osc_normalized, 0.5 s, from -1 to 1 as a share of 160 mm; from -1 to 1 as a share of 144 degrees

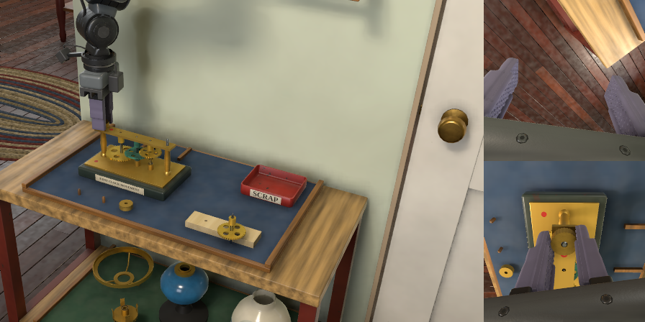R 396 -278 127, 0 0 -100, 99 12 0, 26. L 393 -11 218, -2 -16 -99, -79 -60 11, 94. Base. Camera -637 -917 723, 83 26 -50, 33 -94 6

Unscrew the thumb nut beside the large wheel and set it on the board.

[0.000, 0.000, 0.000, 0.000, 0.000, -0.019, 0.13, 0.000, 0.000, 0.000, 0.000, 0.000, 0.000, -1.00, 0.000, 0.000, 0.000]
